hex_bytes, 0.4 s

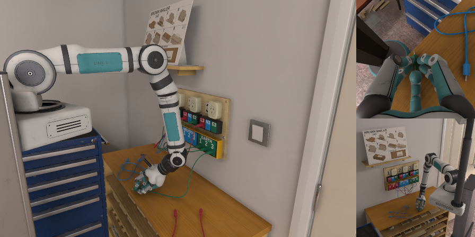R -162 573 902, -68 71 18, 71 57 42, 21, tips 0 -18 147, 17 -5 147, 10 13 147, 12 -17 93, -15 -5 147. Camera 593, 0 26 97, 100 -2 0

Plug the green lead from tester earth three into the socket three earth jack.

7D78338368087FB802DC68008008008008008007E782680B8008008007C8833803
